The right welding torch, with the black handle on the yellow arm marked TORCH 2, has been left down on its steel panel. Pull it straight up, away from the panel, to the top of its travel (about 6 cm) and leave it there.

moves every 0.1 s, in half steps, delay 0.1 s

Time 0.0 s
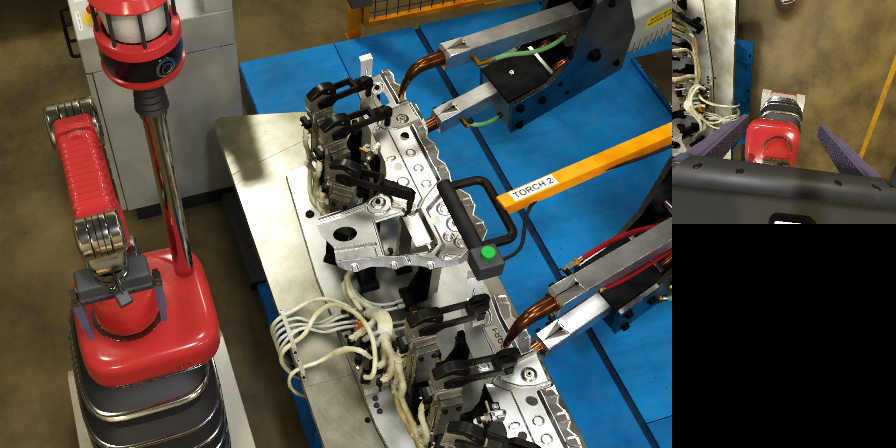C552 R408886489499600501406500467128

R500498500
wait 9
R528490505504500492500
R560482512506500482500
R587476516509500474500
R604470517511498470500
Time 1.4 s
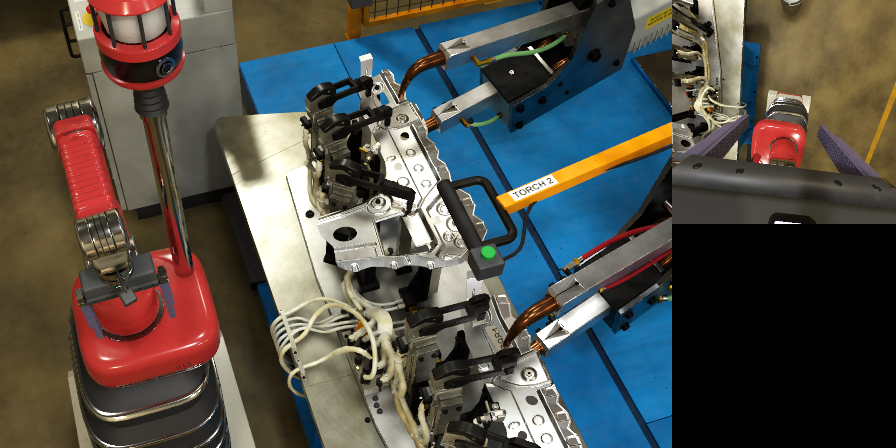C552 R416884490508600503406509468128

R612468518511498467500
R613466522513500466460
R613464522514500464460
R613464519513500463460
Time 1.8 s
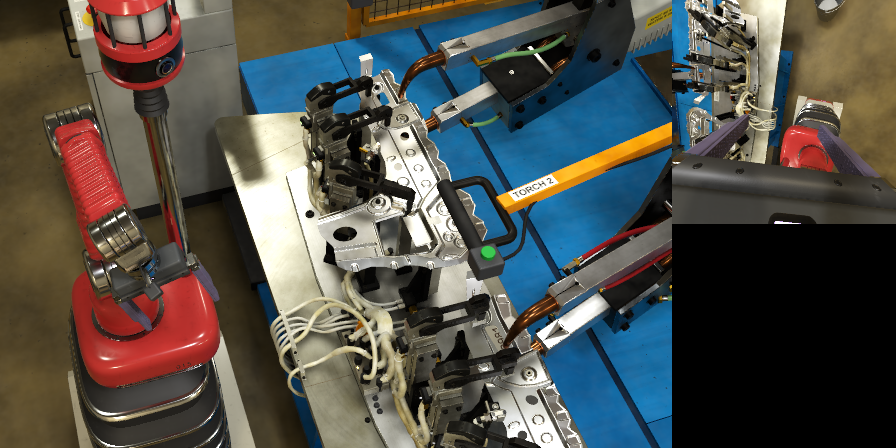C552 R437878494528595511410530469128

R613464519511500464460
R612464520511498464460
R613464519513498463468
R612462520513500463500
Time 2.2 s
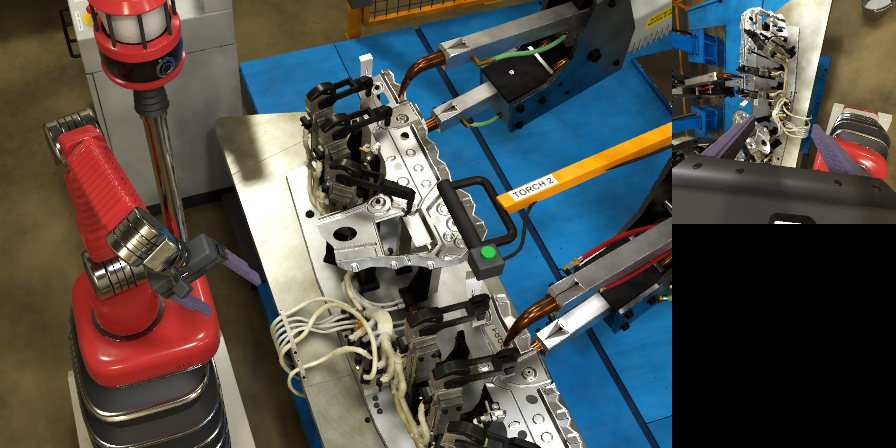C552 R465870499553582520422557472095

R612462520511500464500
R612462520511500464500
R610464522514500464500
R610464522514500464500
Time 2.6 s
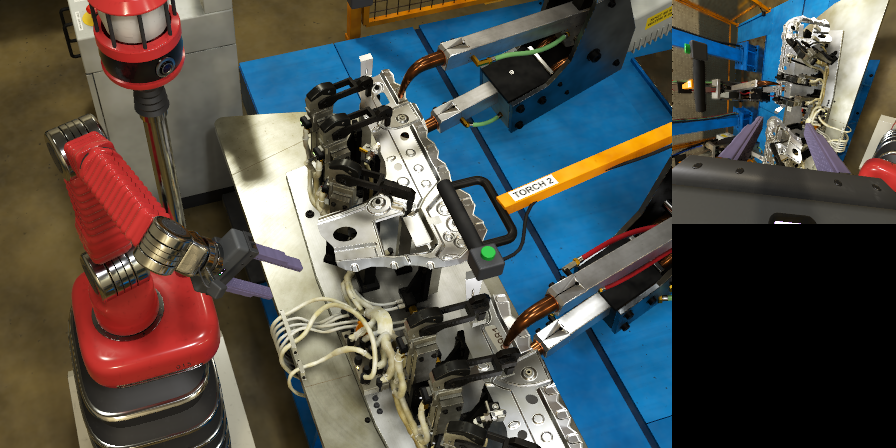C552 R489863503571565527439576478076

R610464522511500464500
R609464523511500464500
R608464522513500463500
R608466522513502463500
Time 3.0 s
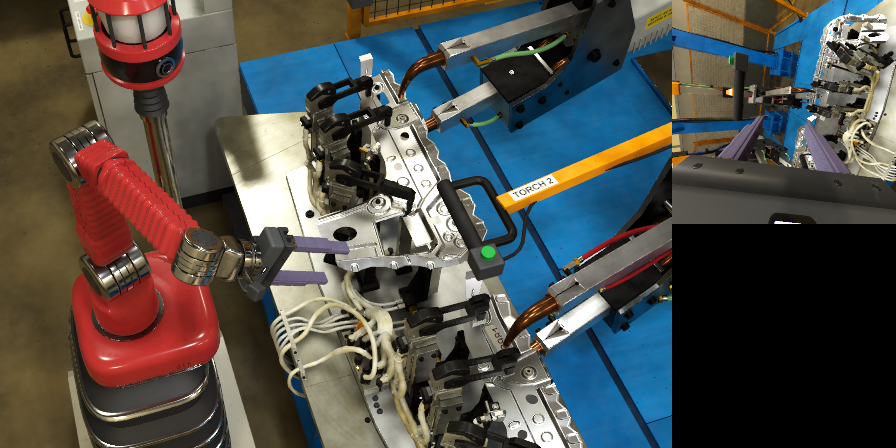C552 R513856508585542533460591486076

R607468524511502464500
R604472527513500466500
R596476526511500467500
R586480524511500470500
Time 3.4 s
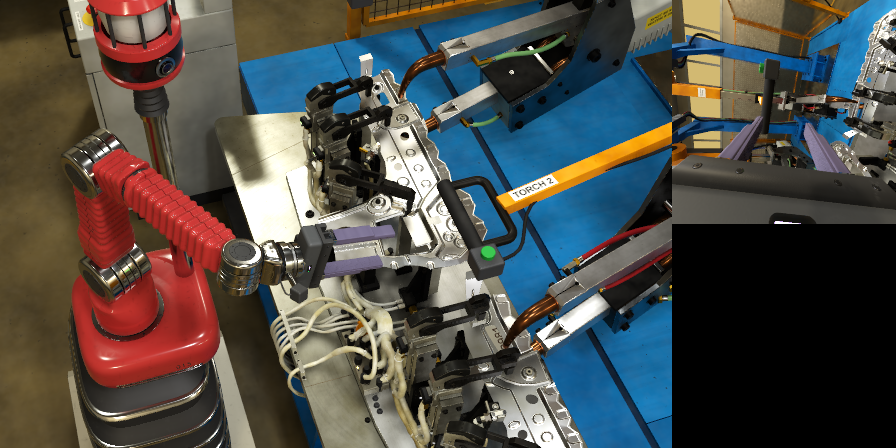C552 R536850514592517535484598494076

R568484521509502477500
R550490515506502482500
R526494509504500489500
R510498502502500496500
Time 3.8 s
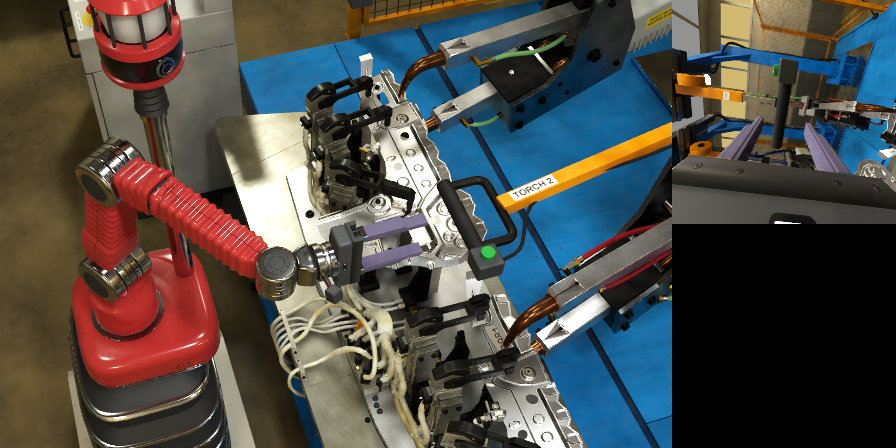C552 R549848518594501535499600500076

hold
hold
hold
hold
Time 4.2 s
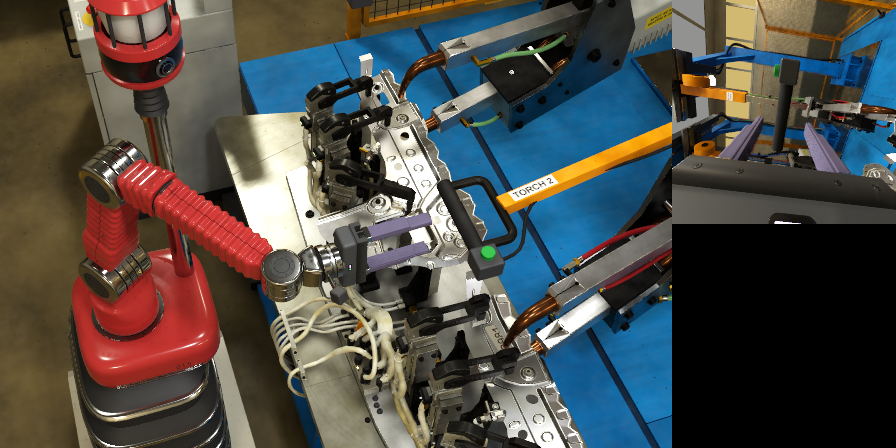C552 R549848518594500535500600500076

hold
R498496501
hold
R500496500
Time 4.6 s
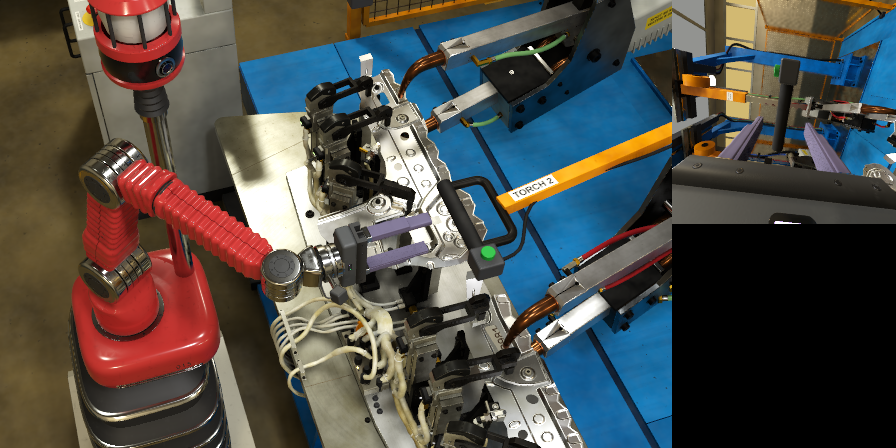C552 R549847518594500535500600500076

hold
hold
hold
hold
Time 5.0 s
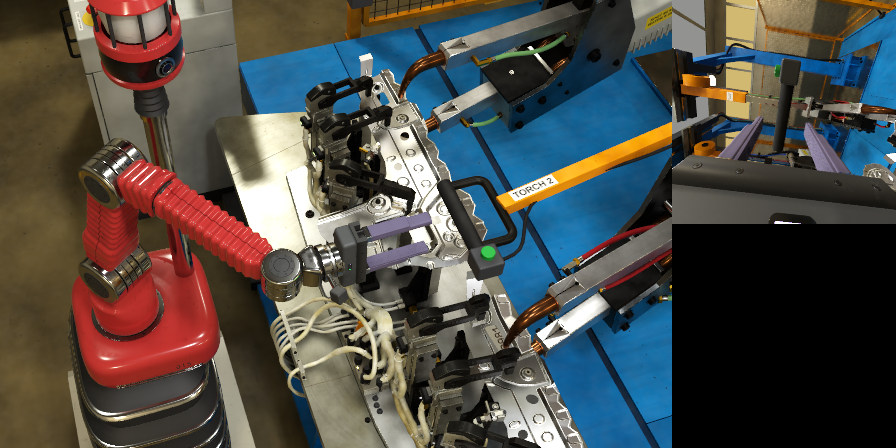C552 R549847518594500535500600500076

hold
hold
R521496519
R545494538
